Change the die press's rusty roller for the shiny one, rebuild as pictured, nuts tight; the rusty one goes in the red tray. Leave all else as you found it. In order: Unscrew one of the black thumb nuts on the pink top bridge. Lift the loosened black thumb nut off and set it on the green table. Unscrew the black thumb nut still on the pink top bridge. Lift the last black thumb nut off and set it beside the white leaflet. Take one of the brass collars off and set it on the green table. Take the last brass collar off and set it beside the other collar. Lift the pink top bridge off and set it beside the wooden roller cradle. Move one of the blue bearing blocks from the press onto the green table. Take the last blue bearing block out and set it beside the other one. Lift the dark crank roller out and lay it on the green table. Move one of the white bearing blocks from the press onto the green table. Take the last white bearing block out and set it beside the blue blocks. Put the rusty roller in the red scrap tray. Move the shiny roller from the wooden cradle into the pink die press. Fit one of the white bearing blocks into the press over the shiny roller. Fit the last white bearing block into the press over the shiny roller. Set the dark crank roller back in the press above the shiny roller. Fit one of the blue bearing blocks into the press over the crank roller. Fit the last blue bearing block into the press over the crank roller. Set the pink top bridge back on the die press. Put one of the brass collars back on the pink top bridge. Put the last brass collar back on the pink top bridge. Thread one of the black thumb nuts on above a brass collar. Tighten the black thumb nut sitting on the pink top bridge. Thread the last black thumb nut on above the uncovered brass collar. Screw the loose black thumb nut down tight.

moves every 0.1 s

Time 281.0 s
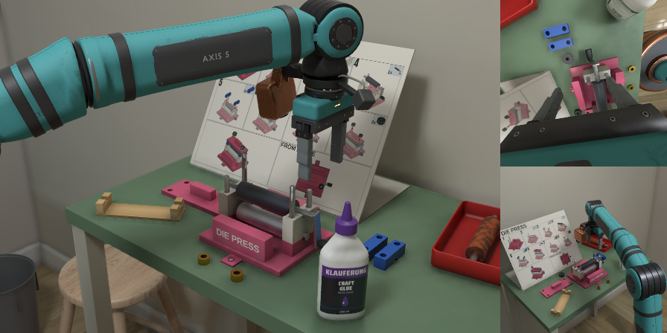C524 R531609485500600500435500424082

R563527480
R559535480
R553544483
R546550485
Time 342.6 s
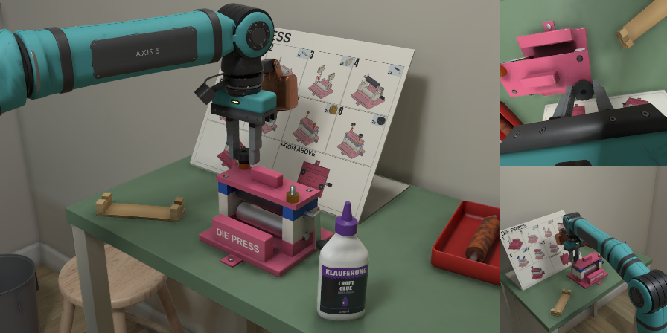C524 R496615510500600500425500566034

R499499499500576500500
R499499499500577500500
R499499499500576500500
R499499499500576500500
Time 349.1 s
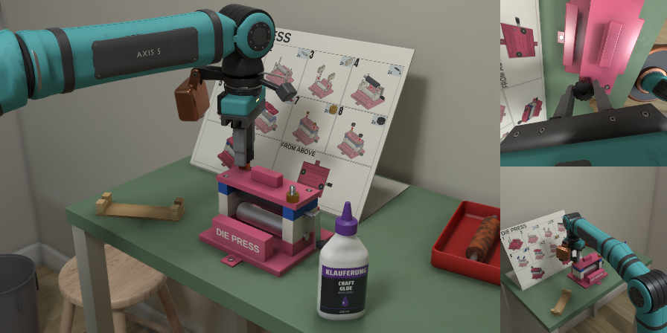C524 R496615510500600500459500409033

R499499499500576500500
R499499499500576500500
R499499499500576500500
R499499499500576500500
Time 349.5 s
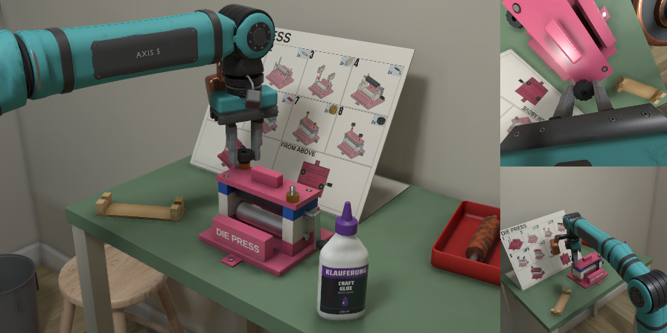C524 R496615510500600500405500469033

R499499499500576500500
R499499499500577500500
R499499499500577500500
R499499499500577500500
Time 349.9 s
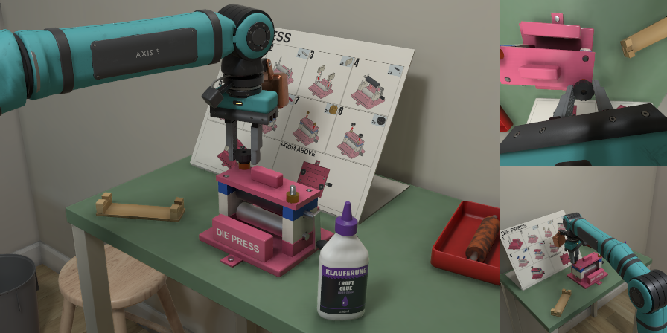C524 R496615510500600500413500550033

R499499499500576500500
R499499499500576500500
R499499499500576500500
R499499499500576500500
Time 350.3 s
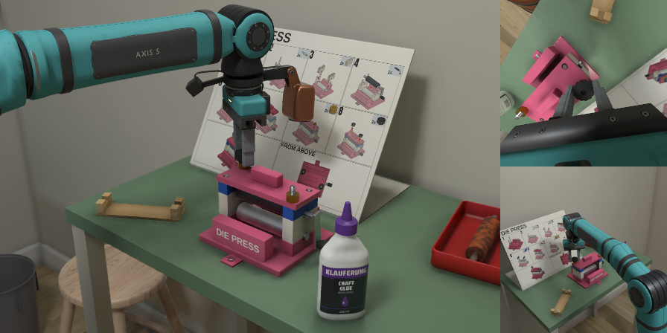C524 R496615510500600500479500598033

R499499499500576500500
R499499499500576500500
R499499499500576500500
R499499499500577500500
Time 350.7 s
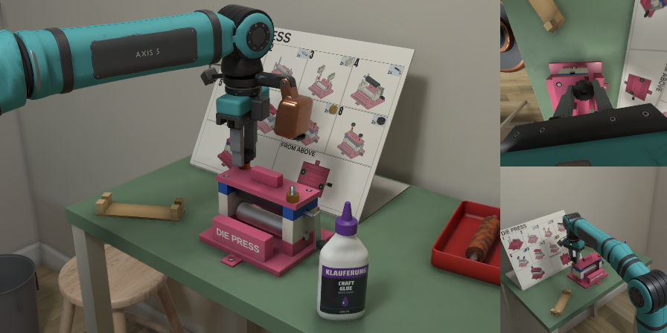C524 R496615510500600500558500582033

R499499499500577500500
R499499499500576500500
R499499499500576500500
R499499499500576500500
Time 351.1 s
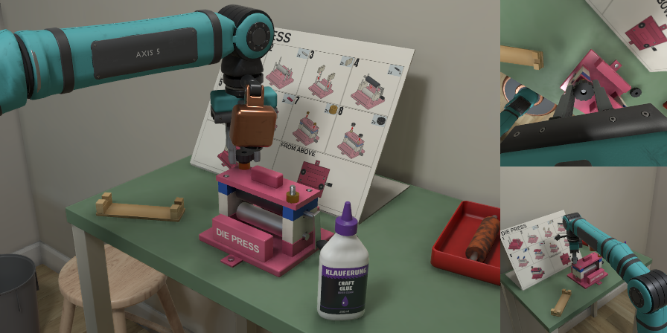C524 R496615510500600500599500512033

R499499499500576500500
R499499499500575500500
R499499499500558500500
R499499499500535500500
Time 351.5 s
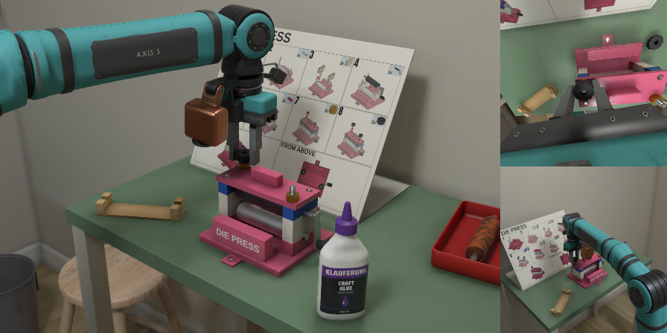C524 R496615510500600500581500441033

hold
hold
hold
hold
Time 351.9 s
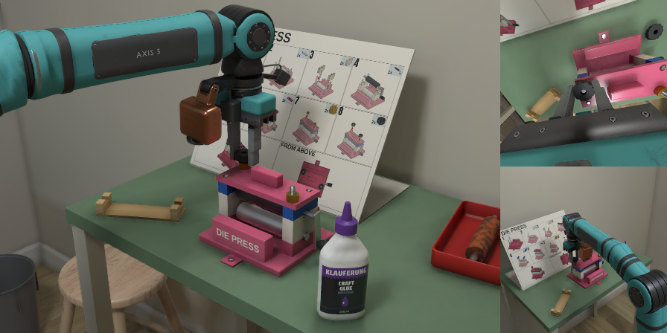C524 R496615510500600500576500435033

R499499499500500500511
hold
hold
R498498500
R498498500500492500500
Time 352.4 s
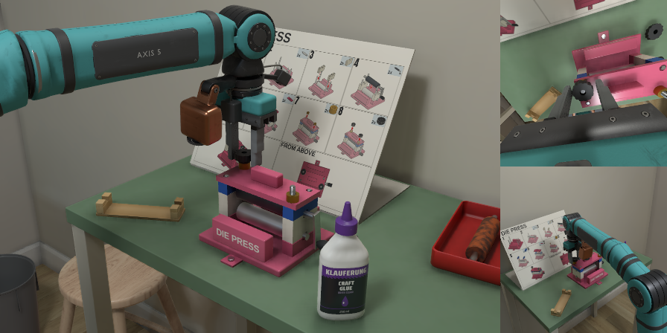C524 R497615510500600500576500435044

R498498500500471500500
R498498500500449500500
R499499499501434500500
R499499499501428500500
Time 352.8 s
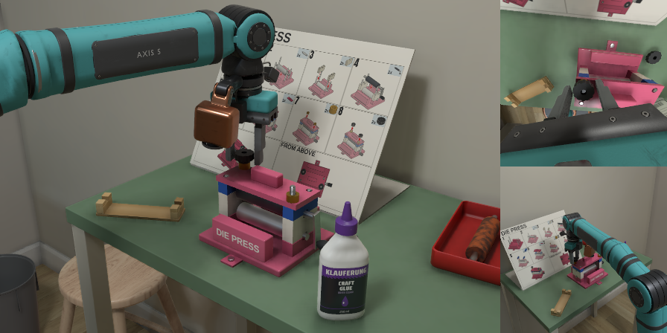C524 R496615510500600500596500472044

R499499499500427500500
R498498500500426499500
R498498500500426499500
R498498500500426500500
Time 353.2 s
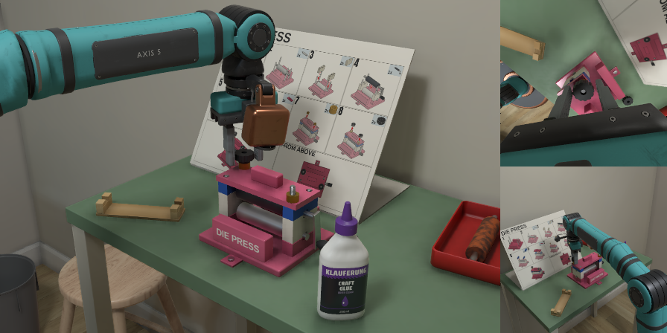C524 R496615510500600500586500550044

R499498499500426500500
R499499499500426500500
R499499499500426500500
R498499499501426500500
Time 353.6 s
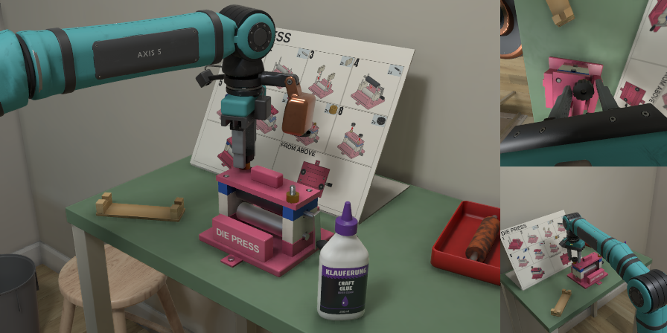C524 R497615510500600500523501597044

R498498500501426500500
R499498500501426500500
R499498500500426499500
R499499499500426499500
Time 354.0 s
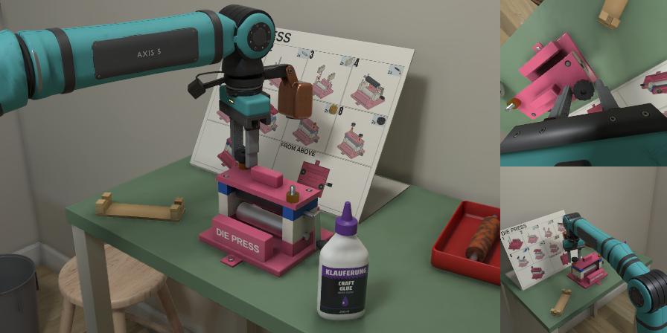C524 R497615510500600500445500583044

R498499499500427500500
R498499499500435500500
R499499500500456500500
R499499500500477500500
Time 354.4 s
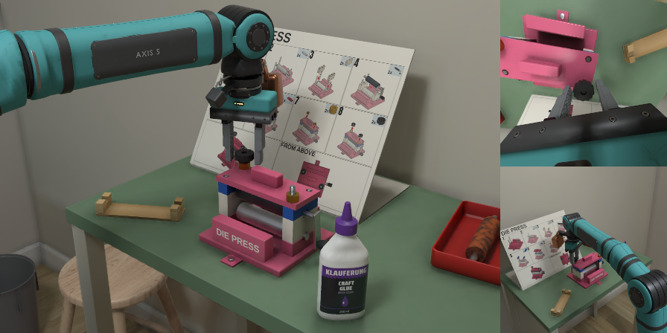C524 R496615510500600500403500526044

hold
R499498499500498500482
hold
hold
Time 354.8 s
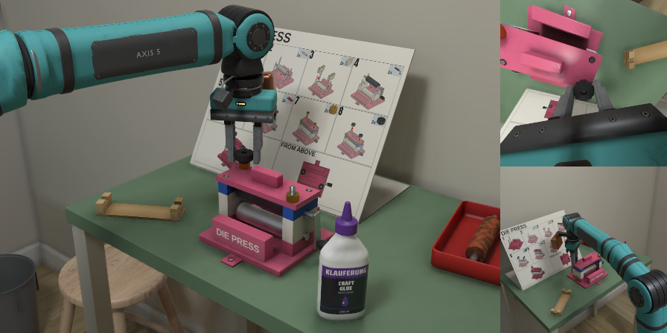C524 R496615510500600500402500519034

hold
R499498499501508500500
R499498499501529500500
R499498499501551500490
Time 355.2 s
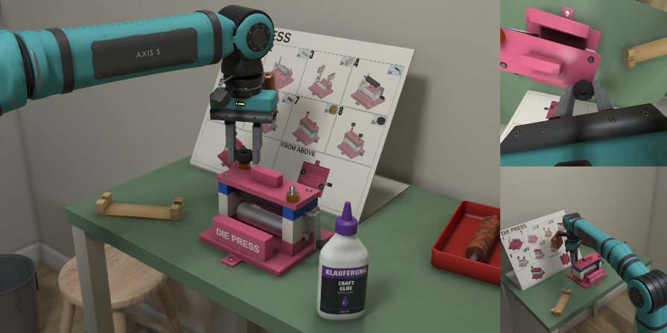C524 R496615510500600500404500527034

R499498499501566500500
R499498499501572500500
R499498499501574500500
R499498499501575500500
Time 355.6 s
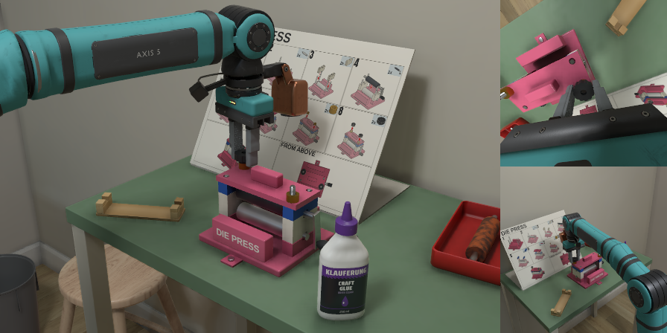C524 R496615510500600500446500584033

R499498499501575500500
R499498499501575500500
R499498499500575500500
R499498499500575499500
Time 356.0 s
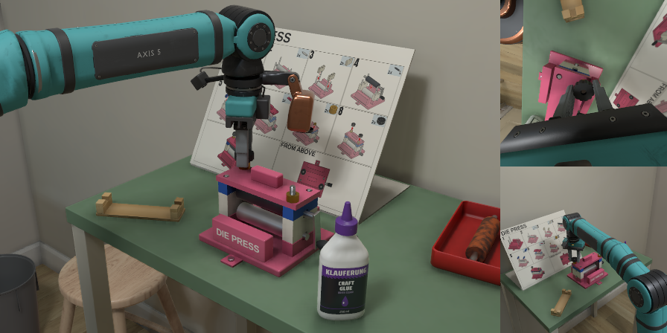C524 R496615510500600500525500597033

R499498499500575499500
R499498499500569499500
R499499500500491500500
hold
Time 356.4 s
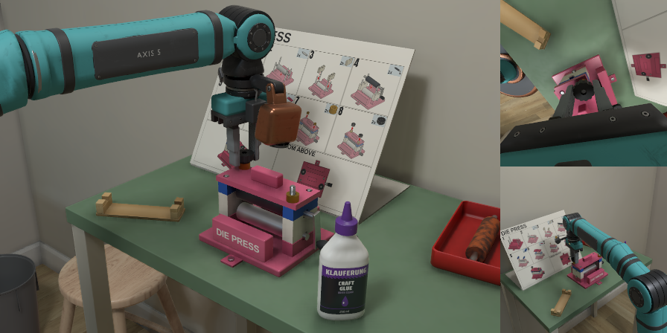C524 R496615510500600500580500560034

hold
hold
hold
R498499500500504500500
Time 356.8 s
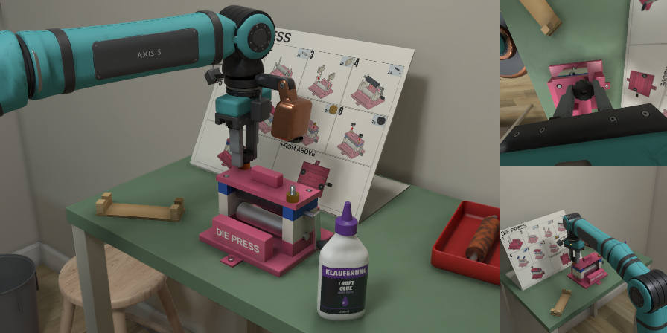C524 R497615510500600500556500583033

R498499499500512500500
R498499500500514500500
hold
hold
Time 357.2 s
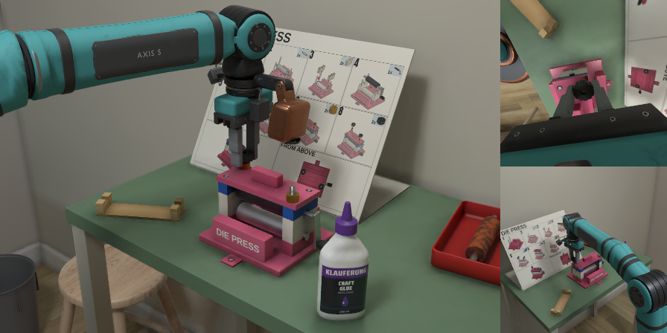C524 R496615510500600500563500578033

hold
hold
R499499500500500500500
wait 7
R499499500500500500514
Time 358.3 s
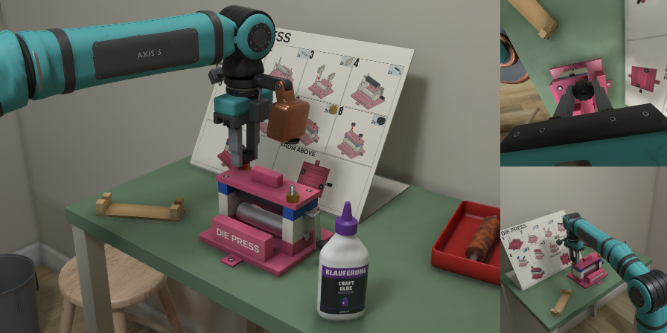C524 R496615510500600500563501577033

hold
hold
R498498499
hold
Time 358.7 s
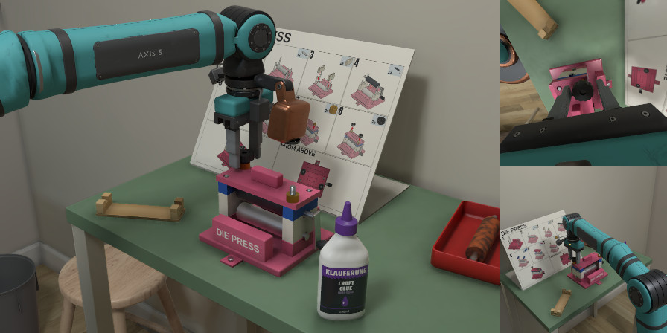C524 R497616510499600499563501577047

R498493499500502500500
R498487499500503500500
R499472499500499500500
R500456499500491500500
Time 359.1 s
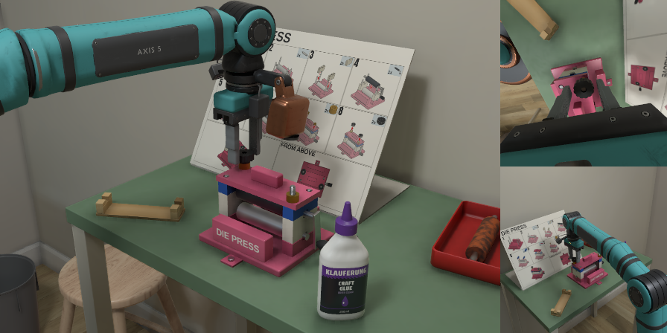C524 R496613510499600499565501576047

R504441498500476500500
R508432495501460500500
R517431491501446500500
R527435485500437500500
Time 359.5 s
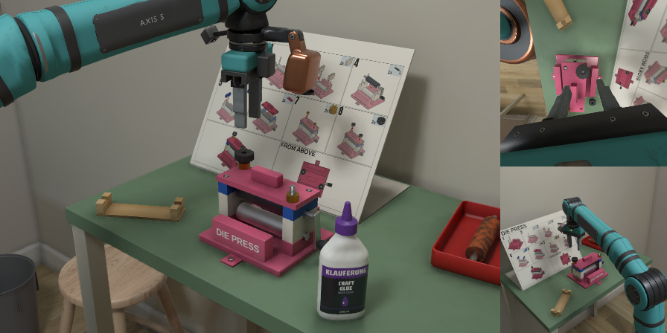C524 R499593509499600500535500594047

R538450480500434500500
R548469475500433500500
R554492472500434500500
R555512471500434500500
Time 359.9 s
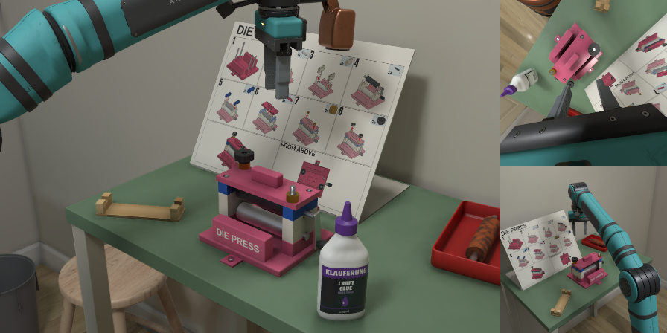C524 R513581502500600500464500593047

R553530473500434500500
R548543475500433500500
R542553478500432500500
R536559481501431499500
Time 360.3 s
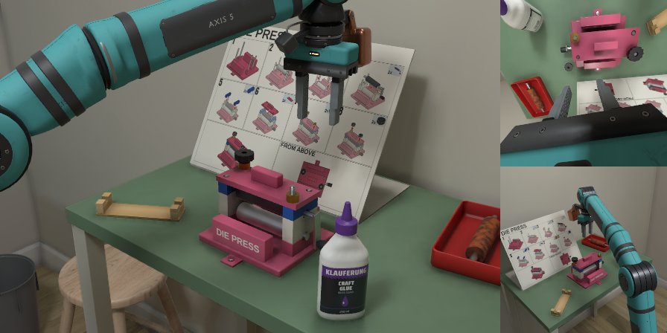C524 R529593494500600500411500545047

R531563483501431499500
R526566486500431500500
R521568488500432500500
R516570491500433500500
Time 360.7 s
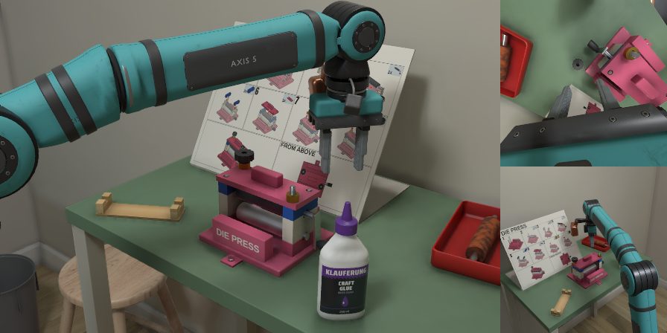C524 R539614490500600500404500471047

R511568493500440500500
R506561495500455500500
R503549497500471500500
R501533498
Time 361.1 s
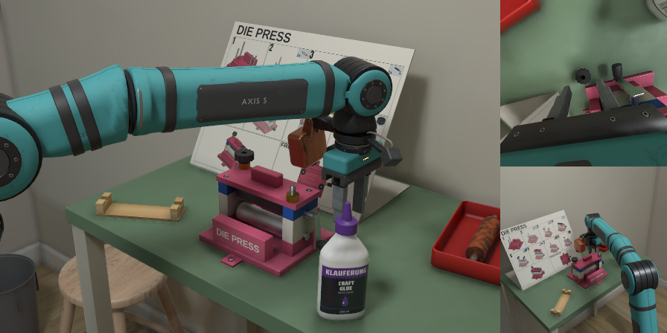C524 R542634488500600500434500425047

R500519499
hold
hold
hold
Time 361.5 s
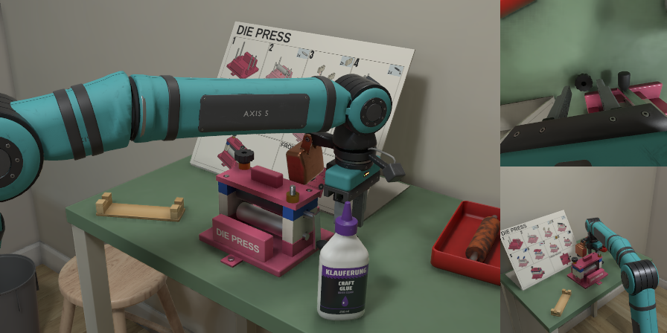C524 R542640488500600500438500421047

hold
R498501499500502499500
R499505499500503499500
R498510499500503499500
R499513499
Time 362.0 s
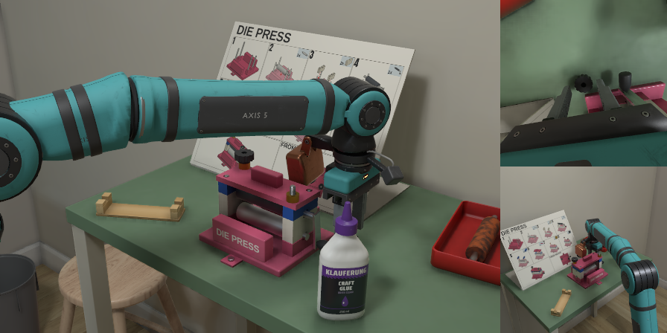C524 R542641488500600500436500423047

R499515499
R499514499
R499510500
hold
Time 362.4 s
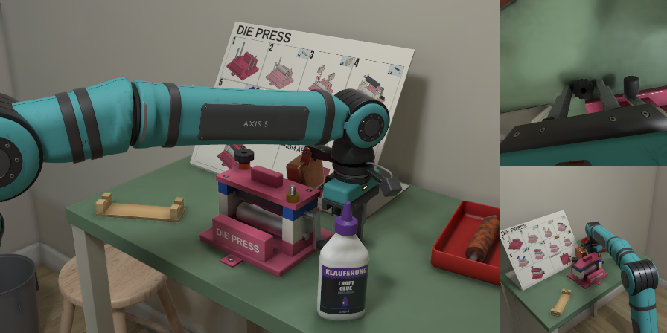C524 R542646488500600500436500423047

hold
hold
hold
R498498499500500500479
hold
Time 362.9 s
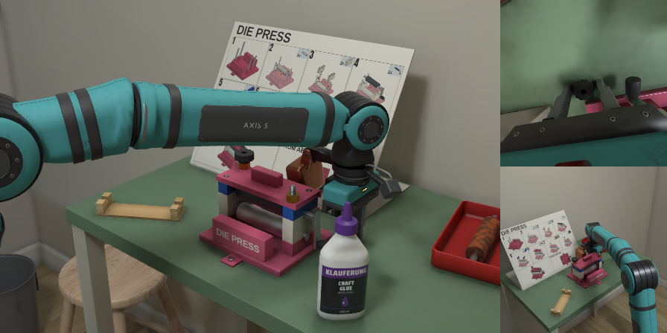C524 R542647488500600500436500423041

hold
hold
R499495500
R499488500
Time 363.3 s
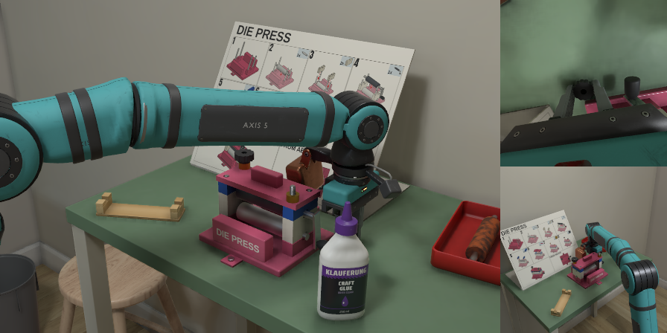C524 R542646488500600500436500423034

R498474499500500500490
R497458499
R494443497
R489434496500501500500
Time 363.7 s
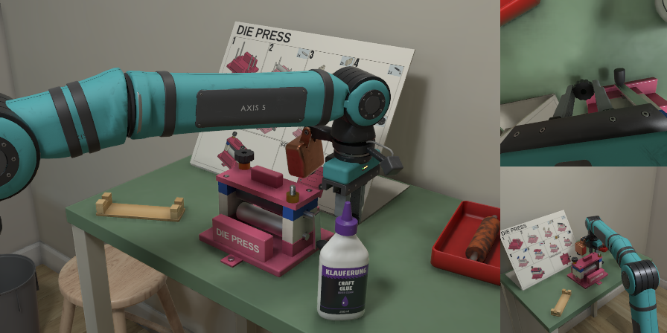C524 R542634487500600500436500423033

R481430493
R473432489
R463440485
R452451481
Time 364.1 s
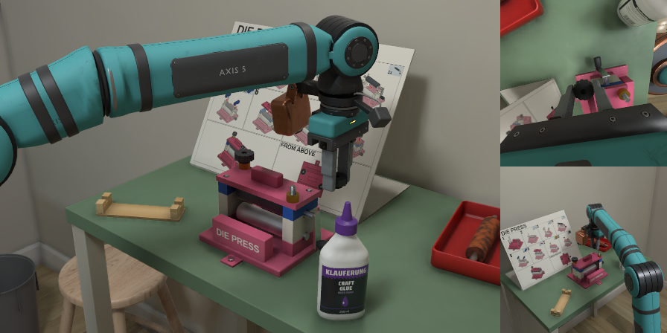C524 R533613484500600500435500424033

R448466479
R450482480
R460495484
R473504489
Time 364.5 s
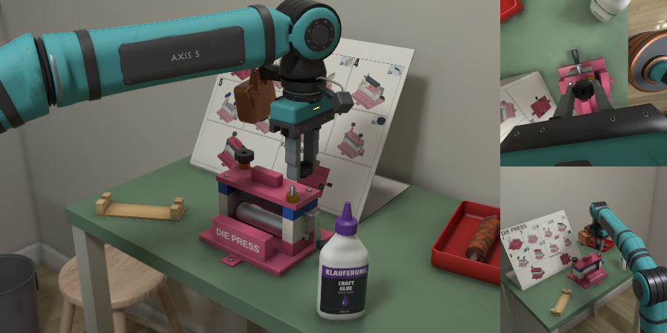C524 R519608478500600500435500424033

R484506494
R492504497
hold
hold
hold
